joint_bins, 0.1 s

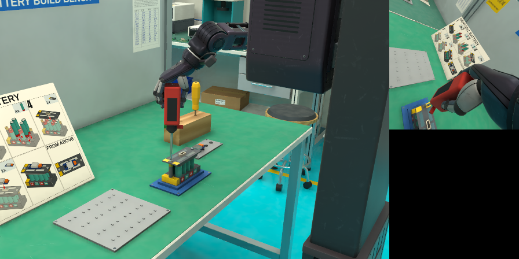R joints 50 56 -70 132 42 -63 38, 404 -98 250, 1 0 -100, 79 61 1, 35, tips 14 15 105, 18 63 105, 4 63 105, -10 63 102, -23 59 92. Torso joints 833. Base. Camera -261 820 605, 51 -79 -35, -83 -55 3

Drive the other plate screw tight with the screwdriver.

128 128 128 128 128 128 128 64 128 128 128 128 128 128 128 128 128 128 128 128 128 128 128 128 128 128 128
